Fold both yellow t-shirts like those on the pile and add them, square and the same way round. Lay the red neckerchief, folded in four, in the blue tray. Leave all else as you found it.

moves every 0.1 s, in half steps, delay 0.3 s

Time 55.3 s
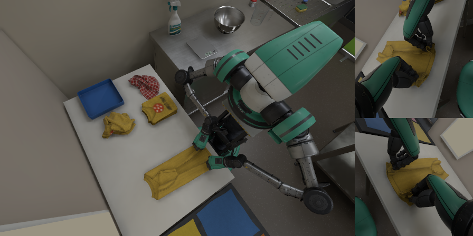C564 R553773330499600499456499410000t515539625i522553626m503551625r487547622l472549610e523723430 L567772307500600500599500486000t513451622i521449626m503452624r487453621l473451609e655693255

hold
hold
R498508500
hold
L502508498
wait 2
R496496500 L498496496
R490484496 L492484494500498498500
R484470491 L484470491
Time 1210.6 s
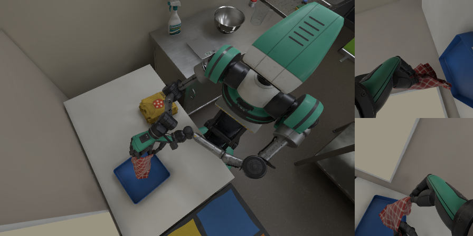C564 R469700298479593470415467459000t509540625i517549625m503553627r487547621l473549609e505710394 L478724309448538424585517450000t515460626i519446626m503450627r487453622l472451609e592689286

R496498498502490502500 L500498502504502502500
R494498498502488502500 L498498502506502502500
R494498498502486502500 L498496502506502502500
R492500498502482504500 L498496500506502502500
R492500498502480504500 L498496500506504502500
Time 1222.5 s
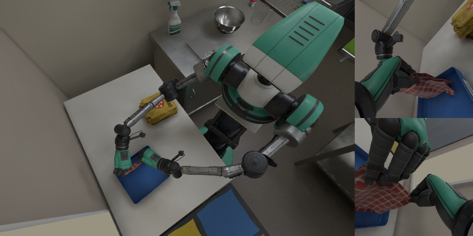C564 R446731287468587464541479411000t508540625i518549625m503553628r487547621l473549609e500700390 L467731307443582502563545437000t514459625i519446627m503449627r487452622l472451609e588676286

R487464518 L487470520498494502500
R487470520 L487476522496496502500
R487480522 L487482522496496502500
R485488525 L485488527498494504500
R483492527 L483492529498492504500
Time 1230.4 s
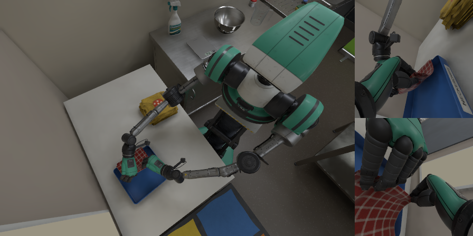C564 R451750282467587464541479411000t508540625i518549625m503553628r487547621l473549609e506706384 L471751302442582504560545434000t514459625i519446627m503449627r487453622l472451609e589694293

R502502498 L502502500
R504504496 L504504496502502498500
R506506494500502500500 L506506494
R508512492 L506508492
R510514490 L508512490
R510514488 L510512490
R512514488498500500500 L512512488
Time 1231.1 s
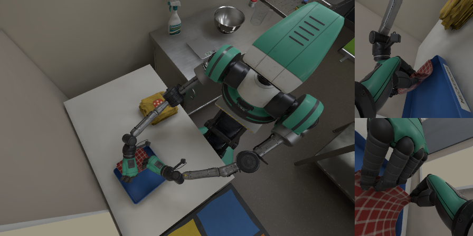C564 R452751281467587464541479411000t508540625i518549625m503553628r487547621l473549609e507707384 L472752301443582505560546434000t514459625i519446627m503449627r487453622l472451609e589694294

R512514488 L512510488502502498500
R512516488 L512512486
R512516486 L510512488
R512516486498500498500 L512512488502502498500
R512514486 L512510488
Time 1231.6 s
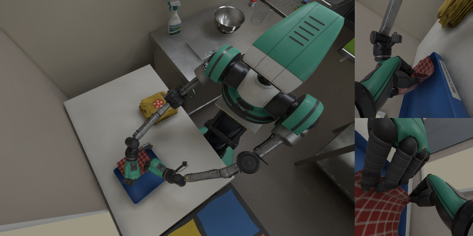C564 R455755278467587464540478411000t508540625i518549625m503553628r487547621l473549609e509708381 L474755298444582506560546434000t514459625i519446627m503449627r487453622l472451609e590696294

R512514486 L512508486
R512514486 L512508486500502498500
R512514486 L512508486502504498500
R513514484498500500500 L510508488
R514514486 L510506488502502498500
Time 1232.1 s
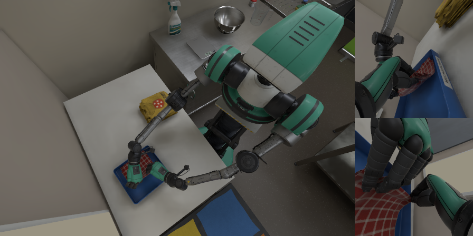C564 R458760274468587463540477411000t508540625i518549625m503553628r487547621l473549609e511708377 L477758295445583508559546434000t514459625i519446627m503449627r487453622l472451609e590697295

R514512486 L512506486
R513510484 L514504486
R513508484498500500500 L513504484
R513508482 L513502484500502498500
R513506484 L514502486
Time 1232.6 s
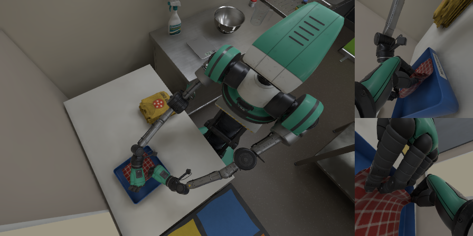C564 R462763270468587462540477412000t508540625i518549625m503553628r487547621l473549609e513708374 L480760292446584510559546433000t514459625i519446627m503449627r487453622l472451609e588697297

R512504486498500498500 L512500486
R510504488 L510502488502500500500
R508504490 L508500490
R506502494 L506500494
R504500496
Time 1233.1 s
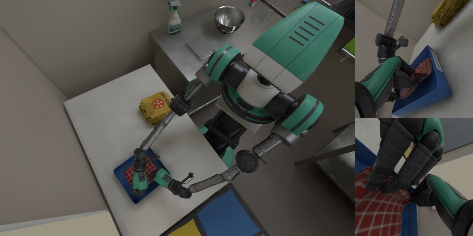C564 R466765265469587461540475412000t508540625i518549625m503553628r487547621l473549609e515706370 L483761287447584511558545433000t514459625i519446627m503449627r487453622l472451609e590697295

hold
hold
hold
R498502500 L500500500500500498500
R498504502 L502502500e475496535
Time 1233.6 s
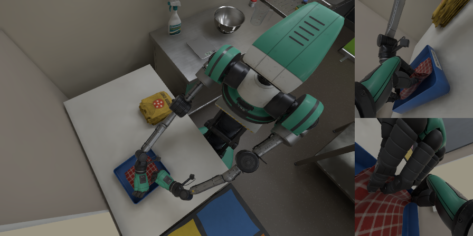C564 R467766264469587461540475412000t508540625i518549625m503553628r487547621l473549609e516706369 L484761286447584511558546433000t514459625i519446627m503449627r487453622l472451609e590697295

R500508502 Le477496533
R500510504
hold
L500500500
hold
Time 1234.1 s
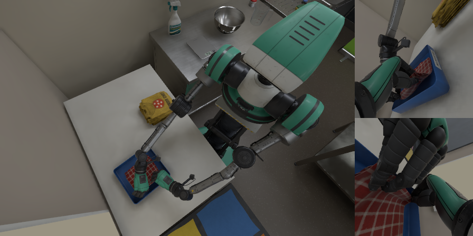C564 R467767265469587461540475412000t508540625i518549625m503553628r487547621l473549609e516705368 L485762286448584511559545433000t514459625i519446627m503449627r487453622l472451609e587697299

hold
Rr500501500 Li501516494
Rt508518493i503492497m502494496r500505501l499504501 Lt502483493i501509496m501504496r500495500l499495500
Rt507501498i503505500m501505497r499514501l499511501 Lt501501498i500496499m501489500r500490500l500490501
Rt506490499i502511500m501511499r500516500l499518501 Lt500514499i499489499m501486499r500482500l500482500
Rt506488500i500517501m500512499r501510500l500511500 Lt500517500i500485500m501488499r500486500l500487500
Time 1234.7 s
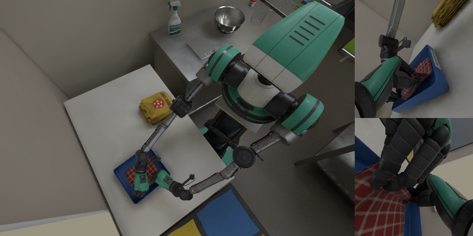C564 R467768265469587461540475412000t508540625i518549625m503553628r487547621l473549609e516705368 L485762286448584511559545433000t515459625i522446627m503449627r487452622l472451609e587697299

Rt503488501i500515500r501507500l501505499 Li500489500m500491499l501494499
Rt501495500i500507500r500504500l501503499 Lt500505500i500496500r500495500l500495499
Rt500499500 Lm500498500r500497500
Ri500499500 Li500501500
Rm500499500l500501500
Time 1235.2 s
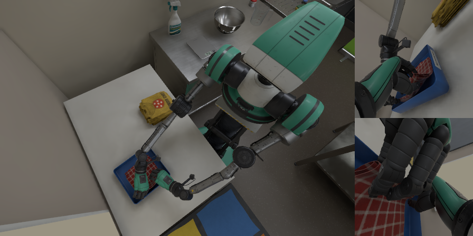C564 R467768265469587461540475412023t515528624i521566625m504566626r488565622l472565610e516705367 L485762286448584511559545433027t515474624i521431626m504433625r487434622l473434609e587697299

hold
hold
hold
hold
hold
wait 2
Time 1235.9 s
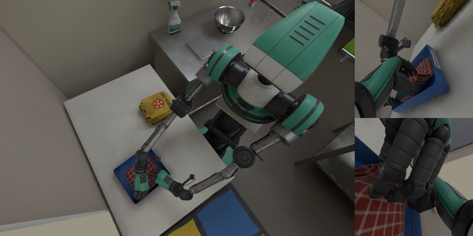C564 R467768265469587461540475412023t515527624i521566625m504565625r488566622l473568609e516705367 L485762286448584511559545433028t515475624i521432626m504432625r487431622l472430609e587697299

hold
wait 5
L502500498e515504475
R500498498 L504498498498500498500e534506451
R502496498 L508496494496498498500
R504490496 L510490494496498500500
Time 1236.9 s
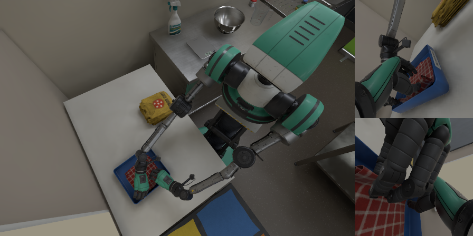C564 R467768265469586461540475412023t515527624i521566625m504565625r488566622l473568609e516705368 L484762286448584511559545433028t515475624i521432626m504432625r487431622l472430609e587697299

R504490498 L516488489494496500500
R504486498500500502500 L518484489492496500500
R504484500 L522480485492494500500
R504480500 L525476483496494500500
R506476500502502500500 L529468477496492498500
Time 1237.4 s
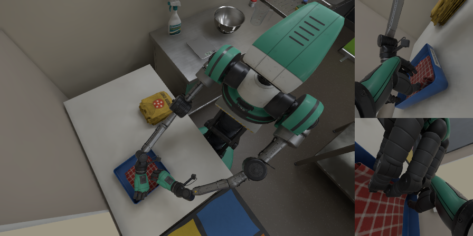C564 R467766264468586461540475412023t515527624i521566625m504565625r488566622l473568609e516706369 L487759283448585505561541432028t515475624i521432626m504432625r487431622l472430609e599696284

R506472502 L531462477496492498500
R504470504500504498500 L535458479498490498500
R504470504502508496500 L537458481500486496500
R502472506504512494500e487500520 L539458481502484496500
R502472508504514492500 L541458483504484494500
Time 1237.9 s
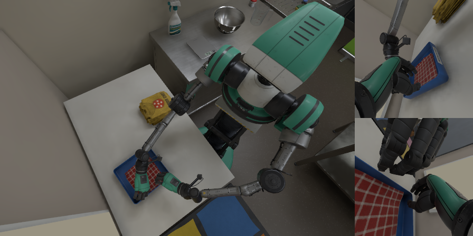C564 R468759264467587462539476411023t515527624i521566625m504565625r488566622l473568609e514708373 L495751278449586498567538436028t515475624i521432626m504432625r487431622l472430609e612689271

R498472512504514492500 L546460487504484494500
R498474514504514492500 L546460489504482494500
R497476516504514492500 L548462488506482494500
R497478516504516492500 L550462488506482494500
R495482516506516492500 L552466488504484494500
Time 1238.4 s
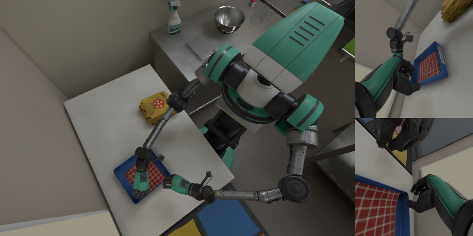C564 R468752267469590470526477406023t515527624i521566625m504565625r488566622l473568609e511709378 L507740273454588492577536448028t515475624i521432626m504432625r487431622l472430609e624674263

R497484516504516492500 L552470488504484494500
R498484514504516492500 L554472488506486496500
R498486514504518492500 L556472488506486498500
R498486512504518492500 L554474486506486498500
R498488514502520492500 L549474482506486498500
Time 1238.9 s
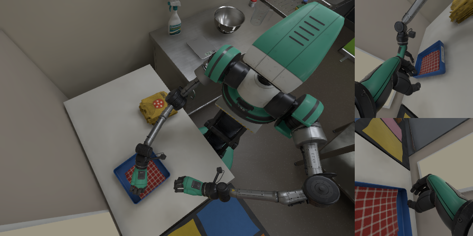C564 R466748271472593478510480403023t515527624i521566625m504565625r488566622l473568609e510709381 L521732270459591490586535462028t515475624i521432626m504432625r487431622l472430609e635657261

R498488512502520492500 L550474484504486498500
R498490514504518492500 L552476488504486498500
R498492512504518492500 L554478490506486498500
R498494512502516494500 L552482492506488498500
R500494510502512496500 L540486495504492498500
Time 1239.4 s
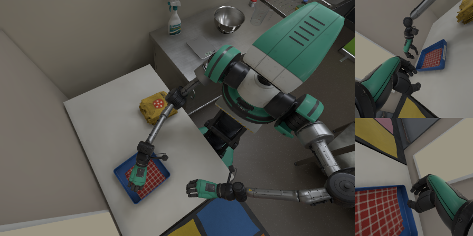C564 R466745274475596484493482402023t515527624i521566625m504565625r488566622l473568609e510710383 L533726267461591489590535474028t515475624i521432626m504432625r487431622l472430609e645649262

R500496508502510496500 L528492495502494498500e526490507
R498498504502508496500 L520494495502494498500e526502503
R498498504502506496500 L520494497502494498500e528508503
R498496504500506498500 L524492497502496498500e534508505
R500500506500508498500 L528494497504496498500e536516505
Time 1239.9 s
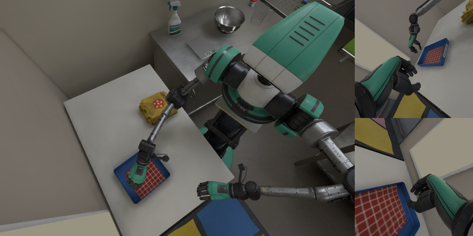C564 R466744277479597489480485403023t515527624i521566625m504565625r488566622l473568609e510711384 L545722265463592489592535485028t515475624i521432626m504432625r487431622l472430609e657644264

R500498506502508498500 L524494497502496500500e534514505
R500496504502506498500 L520496497502496500500e526510505
R500500504500504498500 L514498500e516508503
R500500502500502498500 L506498500e508506502
L502498500500498500500e506498502
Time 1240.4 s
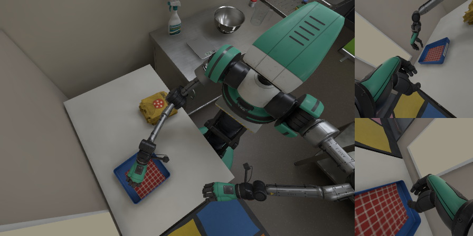C564 R465743279480598492473487405023t515527624i521566625m504565625r488566622l473568609e510711384 L551721264464593489593535489028t515475624i521432626m504432625r487431622l472430609e666647266

hold
hold
hold
Rt500497500i500503500m500504500r500503500l500504500
R500500502500502500500t500491500i500509500m500509500r500509500l500509500
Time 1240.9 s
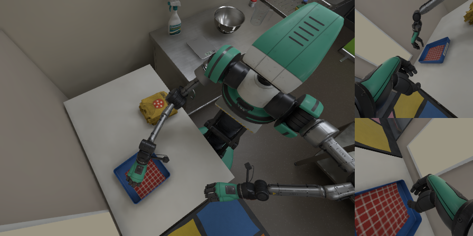C564 R465743279481598492472487405023t515527624i521566625m504565625r488566622l473568609e510711384 L552721264464593489593535490028t515475624i521432626m504432625r487431622l472430609e667647266

R500502502500504498500t500486500i500514500m500514500r500511500l500512500
R500504502500506498500t500484500i500516500m500515500r500512500l500516500
R500506504502508498500t500483500i500517500m500517500r500515500l500516498
R500508506502510496500t500486500i500514500m500514500r500516500l500512497
R500510506502512494500i500508500
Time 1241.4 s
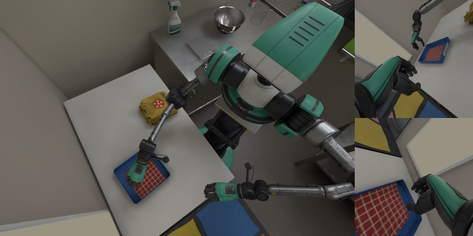C564 R465744279482598492470487405051t515514625i521580625m504580626r487578622l472583610e511712384 L552721264464593489593535490028t515475624i521432626m504432625r487431622l472430609e667647266

R498512508500512494500
R498516508502514494500
R498518510502516494500
R498518510502516494500
R498520512502516496500
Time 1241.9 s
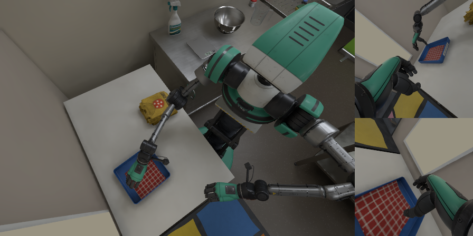C564 R465747281486599496459490409079t515500625i521594626m504594626r487594622l472595607e512713383 L552721264464593489593535490028t515475624i521432626m504432625r487431622l472430609e667647266

R498522512502516494500
R498524510502516494500
R498524510502516494500
R500526512502516494500
R498526512502516494500
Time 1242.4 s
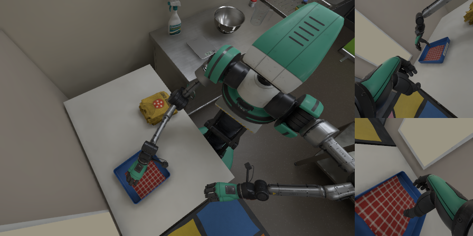C564 R465753284491600499446495416079t515500625i521594626m504594626r487594622l472595607e514715383 L552721264464593489593535490028t515475624i521432626m504432625r487431622l472430609e667647266

R498526512500516494500
R496528514500516496500
R498532514500516496500
R498532512500514496500
R498532512498514496500
